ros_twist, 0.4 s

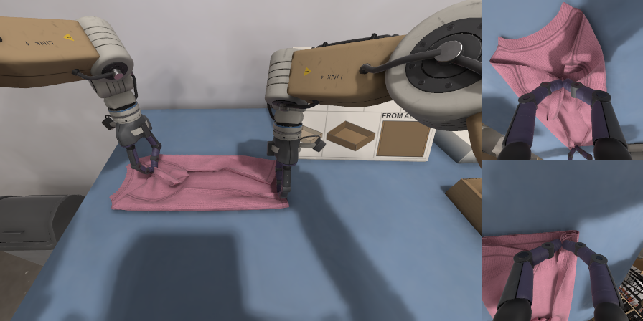R 428 -97 822, -31 0 -95, -95 -2 31, 0, tips 0 -9 144, 0 7 143. L 497 239 835, -10 -9 -99, 95 -31 -7, 0, tips 0 8 143, 0 -6 143. Base. Head 0 45. Camera 119 1 1244, 70 0 -71, 0 -100 0

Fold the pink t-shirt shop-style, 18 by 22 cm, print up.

right_twist: {linear: {x: 0.003, y: 0.000, z: -0.001}, angular: {x: 0.00, y: -0.02, z: 0.00}}
right_gripper: {position: 0.000}
right_thumb: {thumb_x: 0.000, thumb_y: 0.000, thumb_z: 0.000}
right_index: {index_x: 0.000, index_y: 0.000, index_z: 0.000}
left_twist: {linear: {x: 0.010, y: -0.003, z: -0.008}, angular: {x: 0.05, y: -0.08, z: -0.02}}
left_gripper: {position: 0.000}
left_thumb: {thumb_x: 0.000, thumb_y: 0.000, thumb_z: 0.000}
left_index: {index_x: 0.000, index_y: 0.000, index_z: 0.000}
cmd_vel: {linear: {x: 0.000, y: 0.000}, angular: {z: 0.000}}
head: {pan: 0.00, tilt: 0.00}
